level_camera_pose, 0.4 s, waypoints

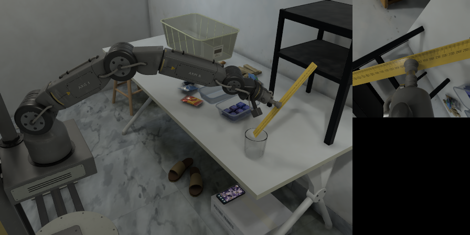R 324 554 888, 84 54 4, -54 84 5, 0. Base. Camera 762, -3 55 83, 100 5 0
R581638472584554504446584505000 B500500500

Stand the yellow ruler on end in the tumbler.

R578652472584554505446584506000
